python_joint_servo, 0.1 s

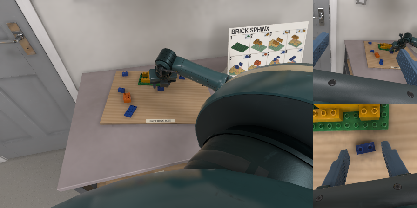R joints 15 59 -15 108 -141 87 58, 467 -448 49, 36 -27 -89, -60 -80 0, 51. L joints 31 40 43 142 -75 88 7, 310 242 435, 65 -76 -7, -76 -65 -5, 110. Torso joints 366. Base. Head -44 47. Camera 87 -55 494, 50 -47 -73, -69 -72 0
right.servo_j([0.267, 1.025, -0.260, 1.877, -2.466, 1.520, 1.013])
right.gripper.move(0.051)
left.servo_j([0.535, 0.699, 0.742, 2.475, -1.313, 1.532, 0.114])
left.gripper.move(0.110)
torso.move(0.366)
base.move(0.000, 0.000, 0.000)
head.move(-0.762, 0.813)

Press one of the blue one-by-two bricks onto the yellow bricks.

right.servo_j([0.248, 1.014, -0.272, 1.861, -2.488, 1.487, 1.016])
head.move(-0.761, 0.812)
